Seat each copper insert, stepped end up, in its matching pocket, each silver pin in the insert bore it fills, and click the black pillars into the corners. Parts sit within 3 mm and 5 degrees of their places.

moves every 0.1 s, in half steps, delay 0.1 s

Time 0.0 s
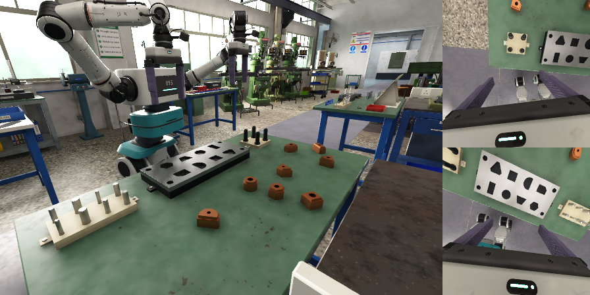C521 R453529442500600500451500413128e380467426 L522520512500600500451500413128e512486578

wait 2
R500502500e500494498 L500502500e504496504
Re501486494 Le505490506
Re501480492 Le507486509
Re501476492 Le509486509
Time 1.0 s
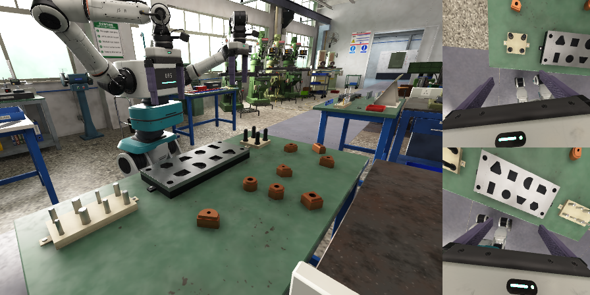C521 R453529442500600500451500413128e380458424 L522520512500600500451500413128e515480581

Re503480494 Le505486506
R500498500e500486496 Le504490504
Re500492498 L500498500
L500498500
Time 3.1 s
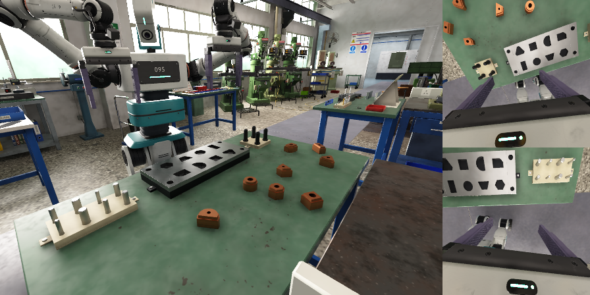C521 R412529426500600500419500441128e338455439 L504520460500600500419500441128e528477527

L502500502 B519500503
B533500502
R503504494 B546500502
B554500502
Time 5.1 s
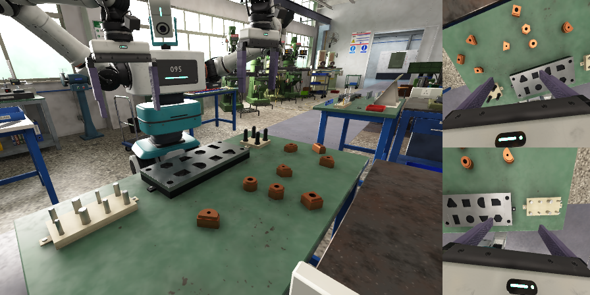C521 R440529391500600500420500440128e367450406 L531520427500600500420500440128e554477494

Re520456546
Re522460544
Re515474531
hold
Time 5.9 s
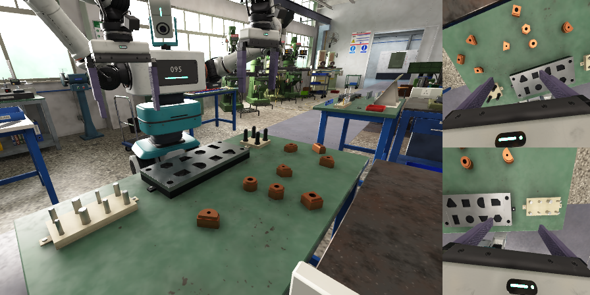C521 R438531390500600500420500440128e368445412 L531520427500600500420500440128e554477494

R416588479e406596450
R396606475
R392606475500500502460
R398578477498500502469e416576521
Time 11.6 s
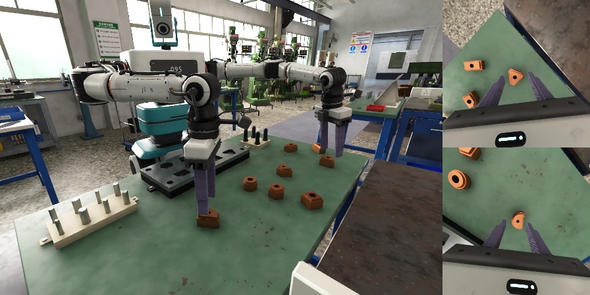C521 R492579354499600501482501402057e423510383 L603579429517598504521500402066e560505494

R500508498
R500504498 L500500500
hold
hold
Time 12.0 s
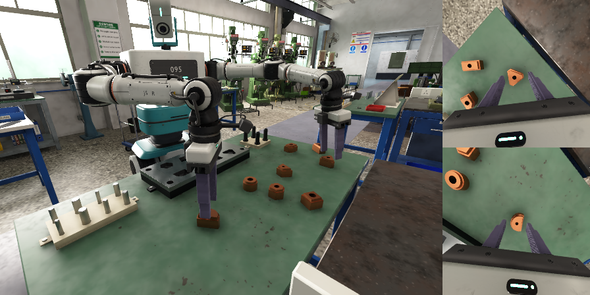C521 R492580354500600501482501402057e423511383 L603580429517598504521500402066e560505494

hold
L500508500
L500516502
L500524502
L502528502
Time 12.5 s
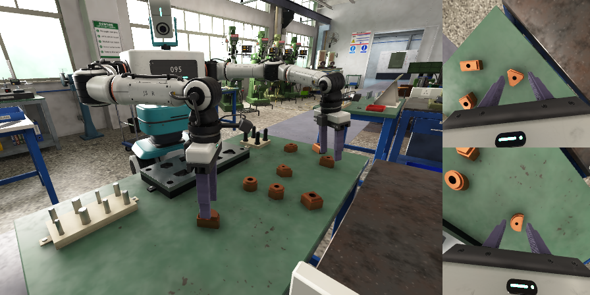C521 R492580354500600501482501402057e423511383 L603584430517598504521500402066e560506494

L500526502
L500520500
L500510500
hold
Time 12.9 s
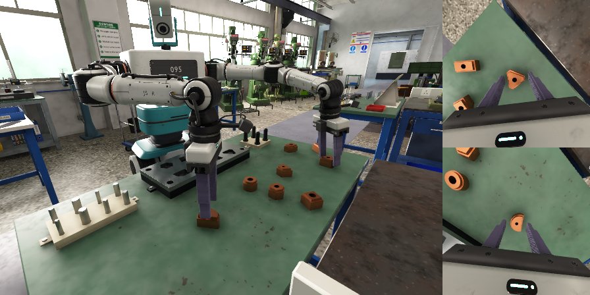C521 R492580354500600501482501402057e423511383 L603587430517598504521500402066e560508494

hold
L500500500500500502460
L500500500500500502460
L500500500500500500460
hold
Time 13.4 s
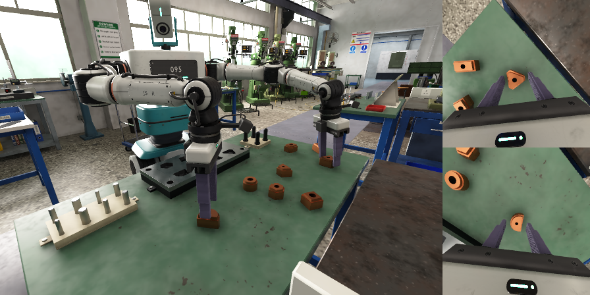C521 R492580354500600501482501402057e423511383 L603587430517599504521500402060e560509494

L500500500500500500460
L500500500500500500490
L500498500500500500490
L498486500500500500490
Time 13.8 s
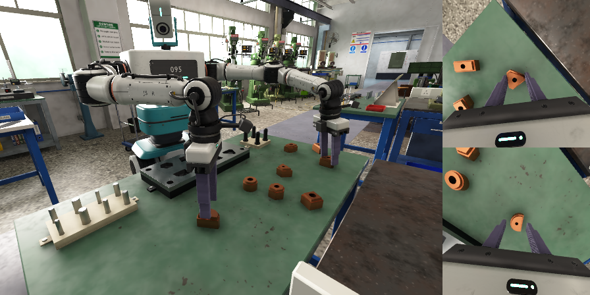C521 R492580354500600501482501402057e423511383 L603587430517599504521500402047e560508494

L492468501
L468436503500494498500
L439414507500488500500
L406432514500482500500
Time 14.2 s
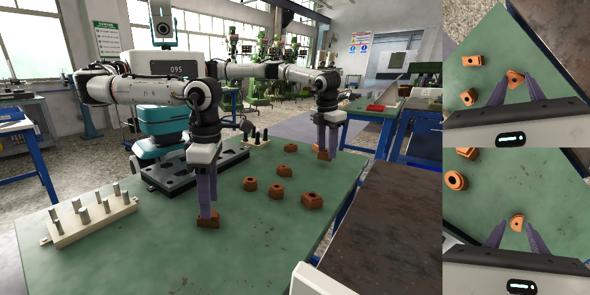C521 R492580354500600501482501402057e423511383 L596575431517598505525500403047e562502499

L384464518500478502500
L374486519500476502500
L372492519500476502500e501482508
L370496519502476502500
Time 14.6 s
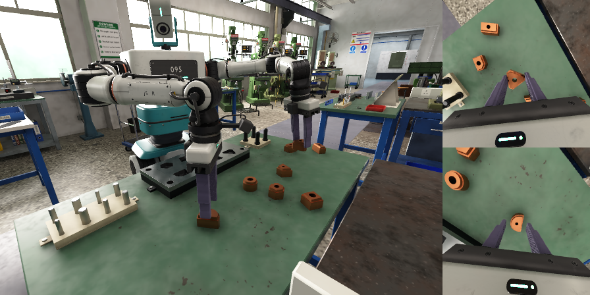C521 R492580354500600501482501402057e423511383 L566571436516598507543499410047e563497505

L370498519502476502500
L370498519500476502500
L370498519500476502500
L370498519502476502500
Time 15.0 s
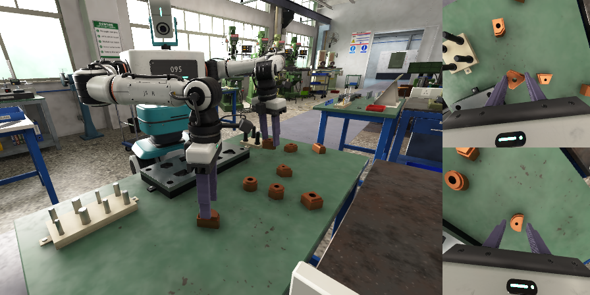C521 R492580354500600501482501402057e423511383 L537571440514598510559499419047e562496501

L370498519502476502500
L376498517500476502500
L392500517500480502500e474492450
L425504512502486502500
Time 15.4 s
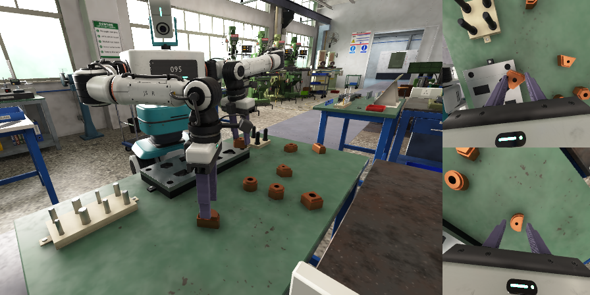C521 R492580354500600501482501402057e423510383 L515571444513598512570499429047e557495491

L459506507500492502500
L482510502
L494508499
L500506500
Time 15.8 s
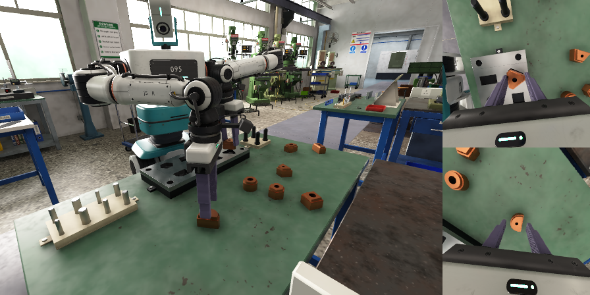C521 R492580354500600501482501402057e423510383 L509573445511599512573500432047e556496488

L500502500
hold
hold
hold
R500506502 L498506500
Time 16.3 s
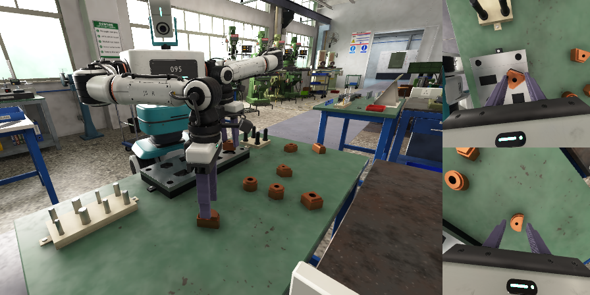C521 R492581354500600501482501402057e423510383 L509574445511599512573500432047e556496488

R500512502 L498516500502500500500
R500516500500502500500 L498518500
R500520500 L500516500
R500522502 L500514500
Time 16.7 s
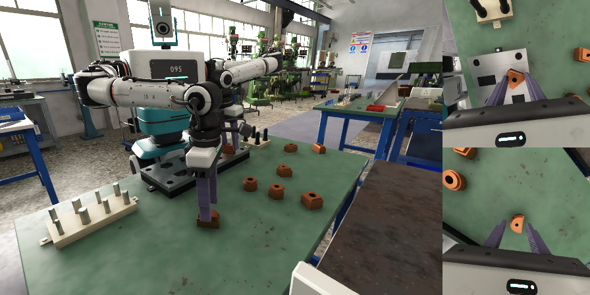C521 R492584354500600501481501402057e423512384 L509577445511599513573500432047e555498487

R500524500 L500516500
R500520498 L500520500
R500514498 L500522500
L500522500
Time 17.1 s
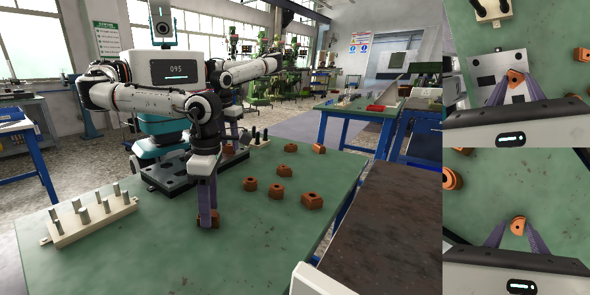C521 R492588354500600501481501402057e424514384 L509577445512598512573499432048e555498487

hold
hold
hold
L500508500500500500500
L500498500
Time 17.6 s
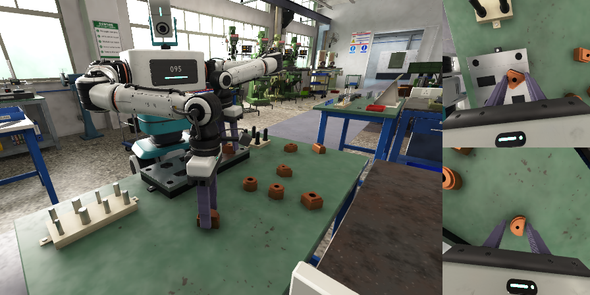C521 R492588354500600501481501402057e424515384 L509578445513598512573499432047e555498487

L500494500
L500492500
L500490500
L500490500
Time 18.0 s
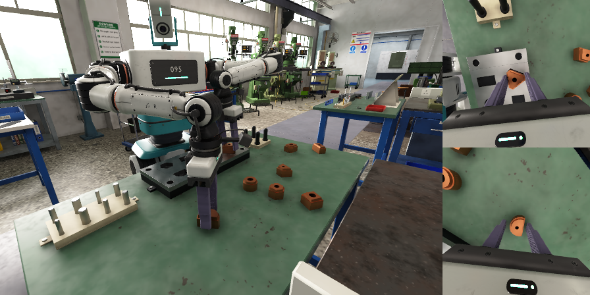C521 R492588354500600501481501402057e424514384 L509577445512598512573499432047e555498487

L500492500
L500494500
hold
hold
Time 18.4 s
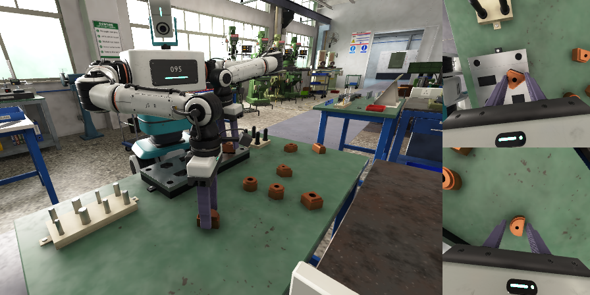C521 R492588354500600501481501402057e424514384 L509576445513598512573499432047e555497487

hold
L498498500502500498500
L500498500508500497500
L500502500508500497500
L500508500
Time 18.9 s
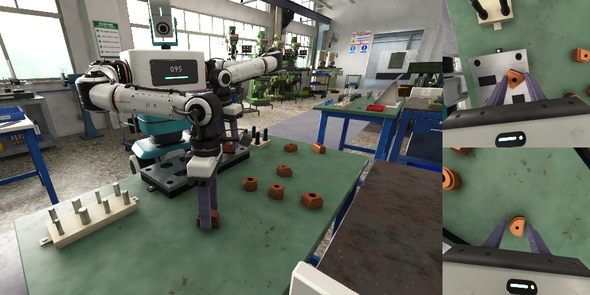C521 R492588354500600501481501402057e424514384 L509576445514598516573501432047e554498484

L500510502
L500508500
L500508500
L500510500
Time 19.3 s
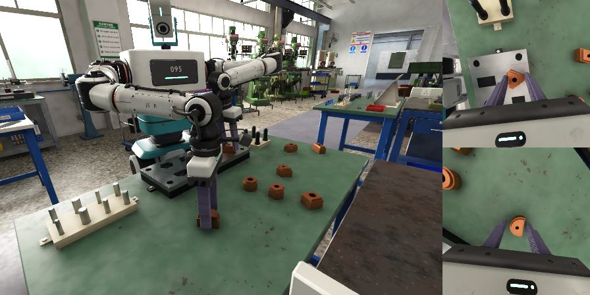C521 R492588354500600501481501402057e424514384 L509578445514598517573501432047e554499484

L498508500
L498506500
R500500500 L500502498
L500500498
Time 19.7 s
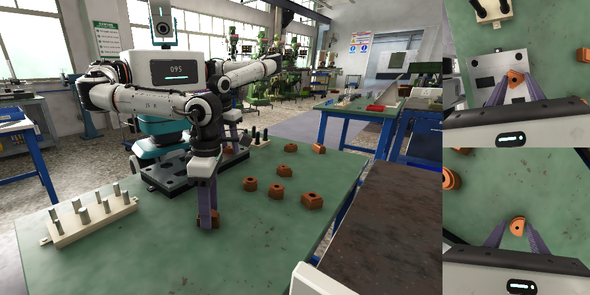C521 R492588354500600501481501402057e424514384 L509580445515598516573501432047e554500484

hold
hold
hold
R500500500500500500460 L500500500500500498514
R500500500500500500460 L500500500500500498513
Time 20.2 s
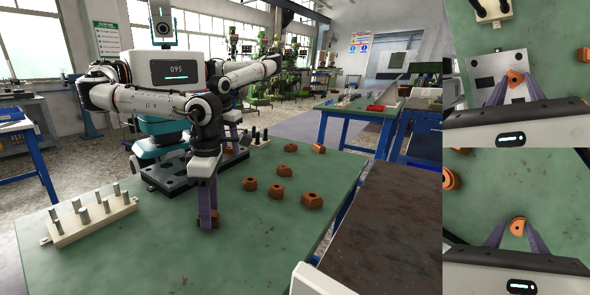C521 R492588354500600501481501402057e424514384 L509581445515597517573500432047e553500484

R500500500500500500460
hold
R500500500500500500460 L500500500
R500500500500500500490
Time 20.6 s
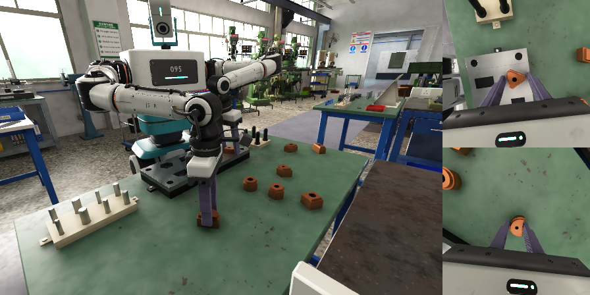C521 R492588354500600501481501402037e424514384 L509581445515597517573500432060e553500483

R500494502500500500490 L500492500
R499480506500500500490 L500476502500500502500
R498452520500504500500 L500466502
R494422544500512500500e473462486 L502466502
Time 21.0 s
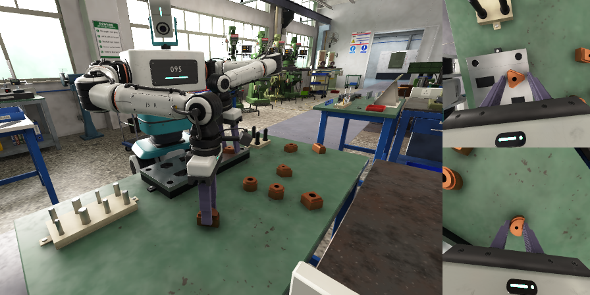C521 R492586355500600501481501402037e422513383 L509577445514598517573501432060e554498484

R488422573500520500500e461462483 L520474506500496500500
R479450601502526500500e453480484 L547488512498488502500
R476476616502528500500e461490487 L581498519496478504500
R475490622502530500500 L610502524494470503500e542502596
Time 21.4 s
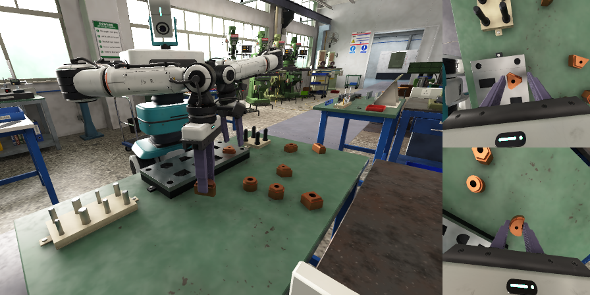C521 R489573373501600500465500406037e413507380 L517573447512598516577501437060e559497494

R477494624502532502500 L628500527494466503500e537500604
R477496623502532502500 L632500529492466503500e527502603
R476500618502530500500 L634504530492466503500
R478500613502528500500 L634500528492466501500
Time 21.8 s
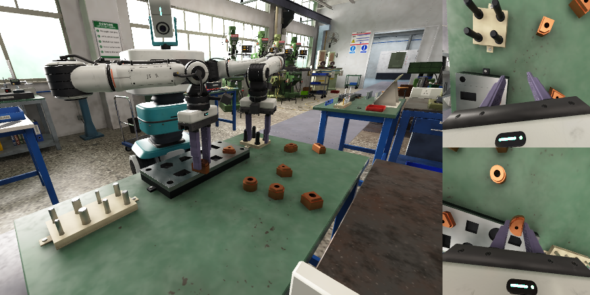C521 R483572403501600500441500419037e411507379 L549573453504599512592501462060e566498517

R484500589502522502500 L634500528492466501500
R491504555502514502500 L634500528492464499500
R496510526502506500500 L634500528492464499500
R497510508 L634500526492466499500
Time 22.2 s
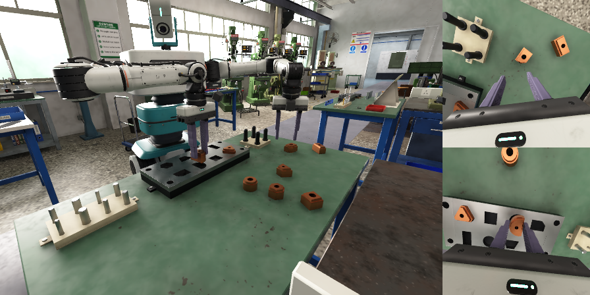C521 R481573416500600500432500426037e415508380 L575573458500600507599501485060e567501529

R500508502 L630502525492468497500
L623502523492468495500e501500492
R500500500 L597506516494474495500e502500482
L559516509496486498500e501508484
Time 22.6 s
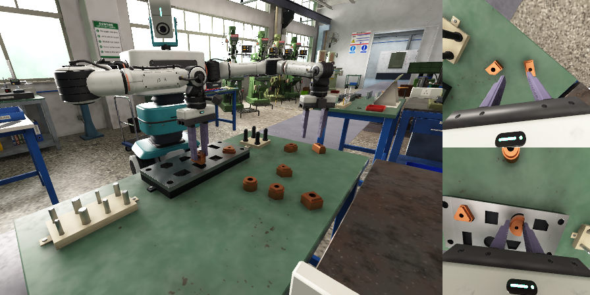C521 R481575417500600500432500426037e415509380 L605574465499600501599501512060e567502528

L526524502498494498500e501506490
L508526499e500508496
L502520496
L500514498
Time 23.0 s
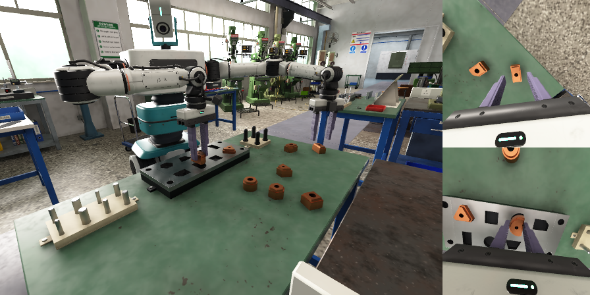C521 R481575417500600500432500426037e415509380 L609579465499600500599501515060e567504526

L498508498
hold
hold
hold
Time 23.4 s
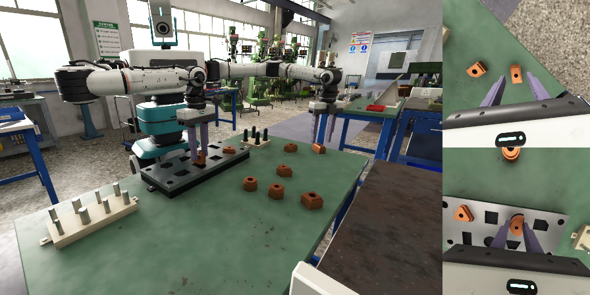C521 R481575417500600500432500426037e415509380 L609580465500600500599500514060e567504526

hold
hold
L500498502
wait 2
L498500500
hold
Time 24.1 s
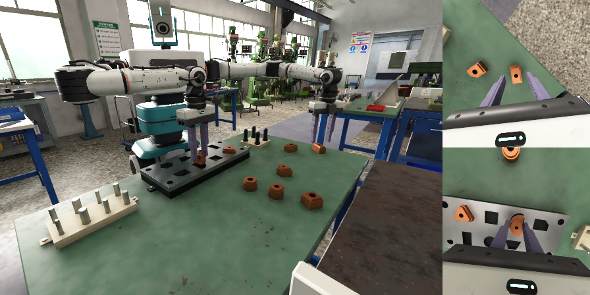C521 R481575417500600500432500426037e415509380 L609580465500600500599500514060e567504527

R500500500 L500500500500500500488
R500506500 L500504502
R500512500 L500510502
R502516500 L500516502500502500500
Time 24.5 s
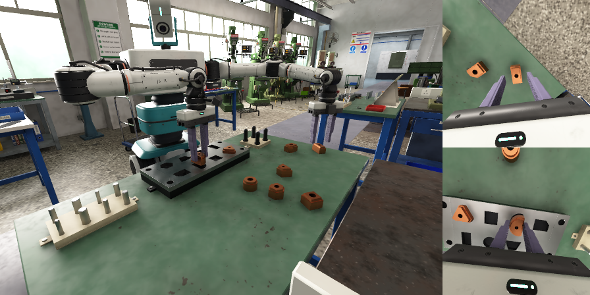C521 R481577416500600500432500426037e415510380 L609581465500600500599500514048e567504527

R502516502 L498520500
R500514502 L498522500
R500512502 L500522500
R500508502 L502518500
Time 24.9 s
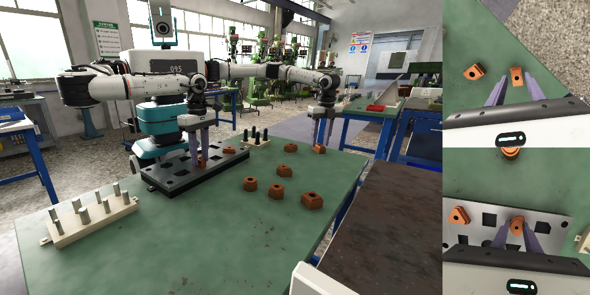C521 R481581416500600500432500426037e415512380 L609586465500600500599500514048e567506526

R500504502 L500512500
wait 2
R500498502 L500500500
hold
R500500502500500500524 L500500500500500500460
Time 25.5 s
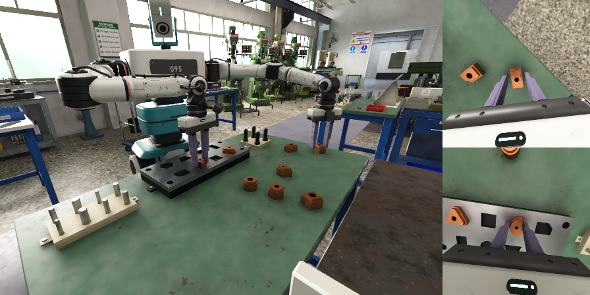C521 R481581416500600500432500426037e415512380 L608587465500600500599500514048e567507526

L500500500500500500460
L500500500500500500460
hold
L500500502500500500466
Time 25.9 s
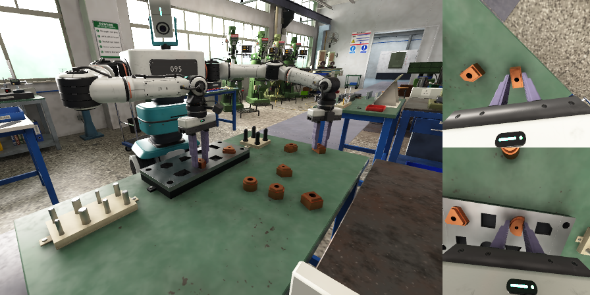C521 R481581417500600500432500426061e415512380 L609587465500600500599500514030e567507526

hold
R500498498 L500498500
R511486493498496498500 L498486500
R528468482496488496500 L490466499500498500500
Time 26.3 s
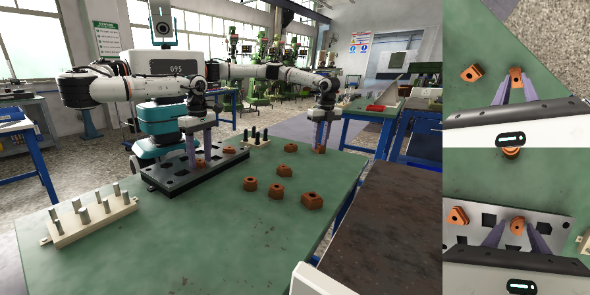C521 R482580416501600500433500426061e415511381 L608587465500600501599500514030e567506526

R564444461493472487500 L464434497500494500500
R600430440488458481500 L434414498500490500500
R621448428486450475500 L400428495500484500500
R631474425486444471500 L374458493500478502500
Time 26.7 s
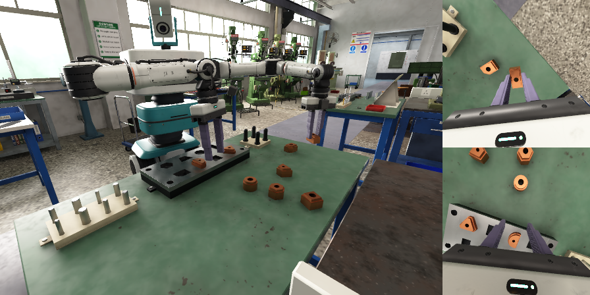C521 R505567402518598494463501407061e421506382 L591571464501600500597499524030e567501534

R635490423491442469500e531508513 L362480492500476502500e495488530
R635496427493444467500e535514517 L360492494500476502500e497492516
R624500432495448467500 L362498494500478502500e500496504
R609506441498454472500 L366498494502478502500e501492484
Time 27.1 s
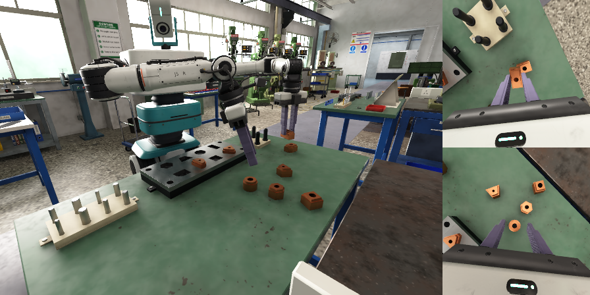C521 R533566386539592503504502400061e430509387 L560570463501600500592499540030e566500539

R578520459498468478500 L364498492502476502500
R544538478499482486500 L362498492500476502500
R519546490 L358498492500478502500
R506548497 L358500494500478502500e501484424
